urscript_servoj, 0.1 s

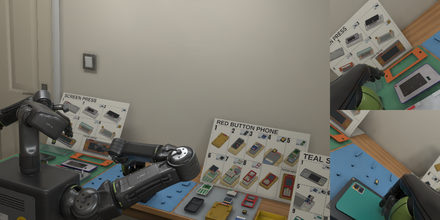R joints 133 51 -110 136 -110 76 -92, 414 -158 65, 18 0 -98, 98 0 18, 0, tips 21 44 81, 17 48 124, 6 44 75, -10 40 67, -22 39 59. L joints 109 54 -72 108 81 -96 52, 472 235 147, 0 0 -100, -100 0 0, 96, tips 15 12 123, 21 -106 124, 4 -106 125, -13 -107 122, -28 -104 102. Torso joints 175. Base. Camera -855 -837 726, 89 39 -25, 41 -91 6
servoj([2.3167, 0.8944, -1.9251, 2.3822, -1.9119, 1.3259, -1.5980]) # right
rq_move(255) # right
set_thumb([0.021, 0.044, 0.081]) # right
set_index([0.017, 0.048, 0.124]) # right
set_middle([0.006, 0.044, 0.075]) # right
set_ring([-0.010, 0.040, 0.067]) # right
set_little([-0.022, 0.039, 0.059]) # right
servoj([1.8990, 0.9495, -1.2539, 1.8881, 1.4143, -1.6813, 0.9020]) # left
rq_move(0) # left
set_thumb([0.015, 0.012, 0.123]) # left
set_index([0.021, -0.106, 0.124]) # left
set_middle([0.004, -0.106, 0.125]) # left
set_ring([-0.013, -0.107, 0.122]) # left
set_little([-0.028, -0.104, 0.102]) # left
set_torso([0.175])
set_base([0.000, 0.000, 0.0000])

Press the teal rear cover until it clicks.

servoj([2.3171, 0.8943, -1.9246, 2.3809, -1.9102, 1.3259, -1.5998]) # right
set_thumb([0.021, 0.045, 0.081]) # right
set_index([0.017, 0.046, 0.123]) # right
set_ring([-0.010, 0.040, 0.066]) # right
set_little([-0.022, 0.039, 0.060]) # right
set_base([0.000, 0.000, -0.0001])
